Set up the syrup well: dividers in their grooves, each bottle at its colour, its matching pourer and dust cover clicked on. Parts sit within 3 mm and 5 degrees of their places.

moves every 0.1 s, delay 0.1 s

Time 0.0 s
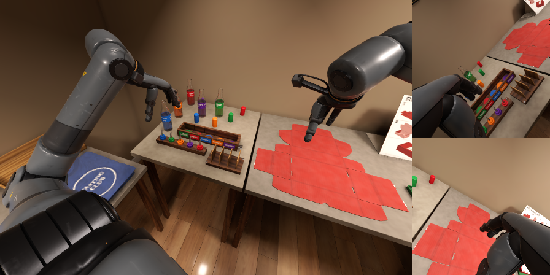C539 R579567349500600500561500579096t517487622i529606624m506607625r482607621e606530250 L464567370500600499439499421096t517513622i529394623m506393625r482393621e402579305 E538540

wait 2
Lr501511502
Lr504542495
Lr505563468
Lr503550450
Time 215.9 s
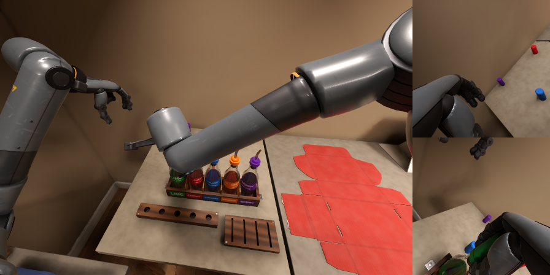C541 R473593344499600506482494598025t517524624i525565625m506565625r486542556e559509297 L428569364502600506464506407064t516494623i527413625m506413625r487460566e389582278 E508541

R502503500t502520494i499491497m500490496
R502503500t501507499i500497499m500497499
R501502499t500499500i500501500m500501500
Rt500499500i500501500m500501500
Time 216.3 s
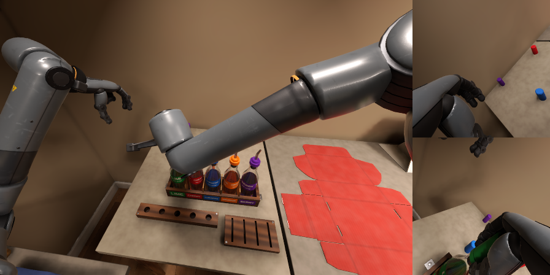C540 R473594344499600506482494598026t517524624i525566625m506566625r486542556e560510298 L428569364502600506463506407064t516494623i527413625m506413625r487460566e389582279 E508541

Rt500498500i500501500m500502500
R501502500t500498500i500502500m500502500
Rt500495500i501506500m500507500r500499502
Rt500492500i501511500m500510500r500499505
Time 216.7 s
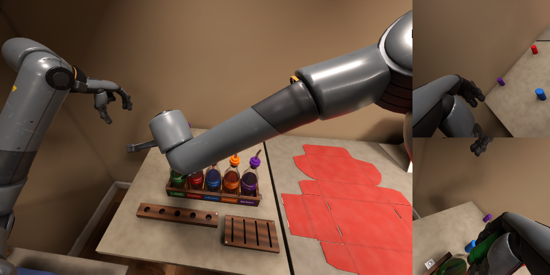C541 R473594344499600506482494598032t517521624i526569625m506569625r486542557e560510298 L428569364502600506463506407064t516494623i527413625m506413625r487460566e389582278 E508541

Rt500495500i501511500r500499505
Rt500498500i500505500r500499506
Ri500500499m500501499r500499505 L500500500
R500495500i500498500r500499504
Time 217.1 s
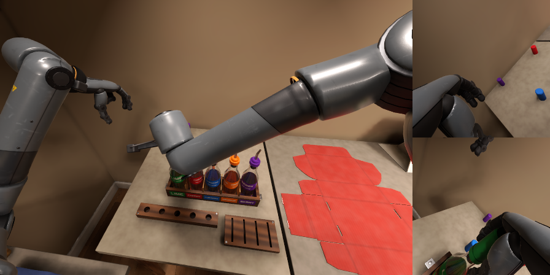C540 R473595344499600506482494598047t517515624i526579625m506578625r487541563e560510298 L428569364502600506463506407064t516494623i527413625m506413625r487460566e389582279 E508541

R500487500
R500478500r500500501e502488492
R500472499e503485490
R500468499e504485490
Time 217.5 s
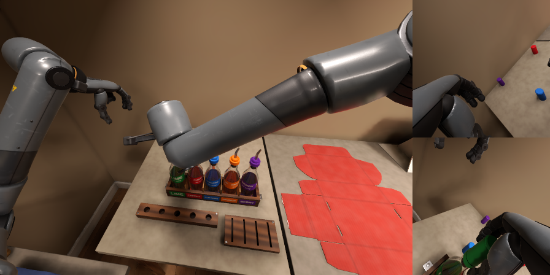C541 R473587344499600506482494598046t517516624i526578625m506578624r487540566e560507296 L428569364502600506463506407064t516494623i527413625m506413625r487460566e389582279 E508541

R500467500
R500464501
R500460500
R500460500e504486488
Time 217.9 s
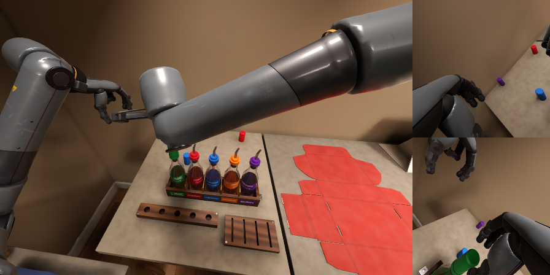C541 R473570344499600506482494598046t517516624i526578625m506578624r487540566e564500291 L428569364502600506463506407064t516494623i527413625m506413625r487460566e389582278 E508541

R500465500e502487489
R500475500
R500489500
hold
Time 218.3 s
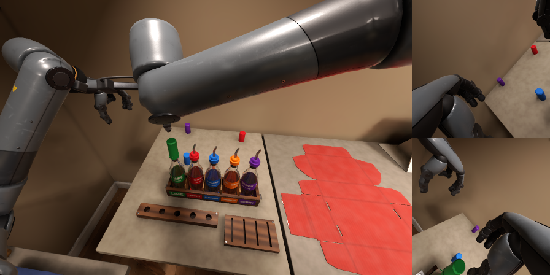C540 R473559344499600506482494598046t517516624i526578625m506578624r487540566e564496288 L428569364502600506464506407064t516494623i527413625m506413625r487460566e389582279 E508541

hold
hold
hold
B500500501
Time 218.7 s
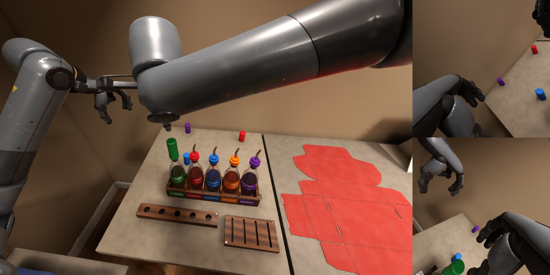C540 R473559344499600506482494598046t517516624i526578625m506578624r487540566e564496287 L428569364502600506463506407064t516494623i527413625m506413625r487460566e389582278 E508541

B500500511
B500500528
L498500499 B500500546
R497500499 B500500555
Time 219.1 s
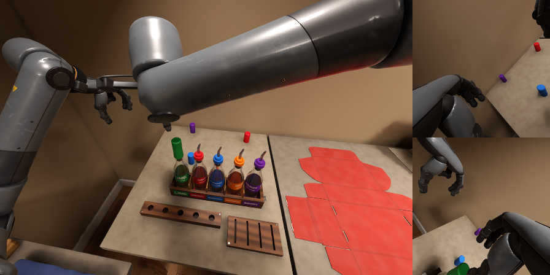C541 R473559344499600506482494598046t517516624i526578625m506578624r487540566e565496286 L428569364502600506463506407064t516494623i527413625m506413625r487460566e389582280 E507541

B500500553
R498499499 B500500541
R502499500 B499500522
hold
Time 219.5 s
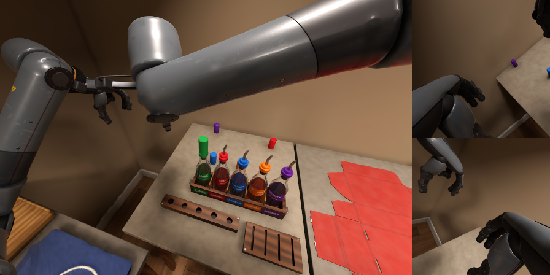C540 R473559344500600506482494598046t517516624i526578625m506578624r487540566e565496288 L428569364503600506464506407064t516494623i527413625m506413625r487460566e390582278 E508541

R505500500 L505499501
hold
hold
hold
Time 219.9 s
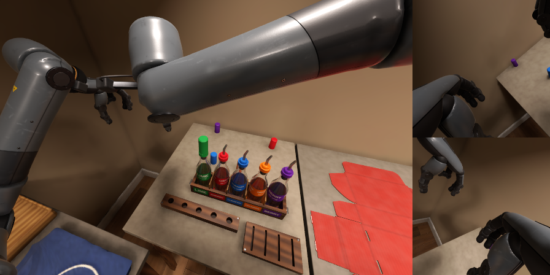C541 R473559344499600506482494598046t517516624i526578625m506578624r487540566e564496287 L428569364502600506463506407064t516494623i527413625m506413625r487460566e389582278 E508541

hold
hold
hold
hold
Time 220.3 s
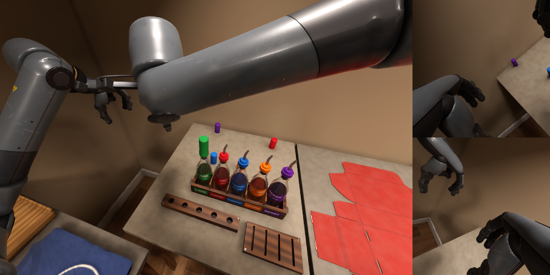C540 R473559344499600506482494598046t517516624i526578625m506578624r487540566e564496288 L428569364502600506463506407064t516494623i527413625m506413625r487460566e389582279 E508541

hold
R506498502500497500500t500503500i500499500m500499500
R515496505500494500500t500508499i500496499m500497499r500500499
R528501510500490500500t500503500i500498500m500499500r500500501
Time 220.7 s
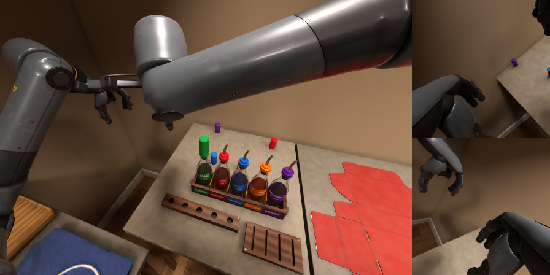C540 R476558345499600506478494597042t517519623i526576624m506577624r487540566e569497287 L428569364502600506464506407064t516494623i527413625m506413625r487460566e390582279 E508541

R538508514500487500500t500498500i500501500r500500501
R543514515499485501500e543515494
R545517516499484501500i500501500e542517492
R545518516500483500500t500499500e539519491
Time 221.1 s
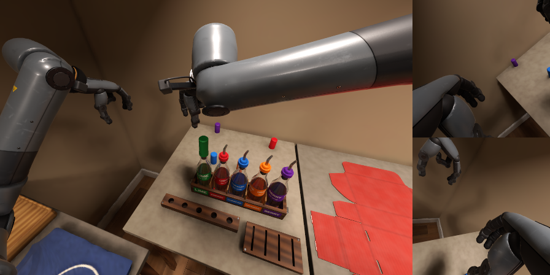C541 R494564352497600505457494590043t517517623i526577625m506577624r487540567e586503285 L428569364502600506463506407064t516494623i527413625m506413625r487460566e389582278 E508541

R544518516500483500500
R543520516500484500500
R543523516500484500500
R541526515499483500500
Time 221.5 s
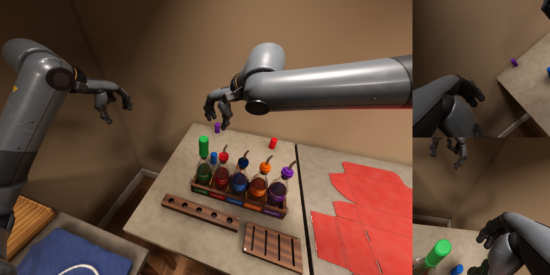C540 R513573359496600505436494576043t517517623i526577625m506577624r487540567e600513282 L428569364502600506463506407064t516494623i527413625m506413625r487460566e389582279 E508541

R538530514500483500500
R535534513500483500500
R532538512500483500500
R527541510500483500500e504529509
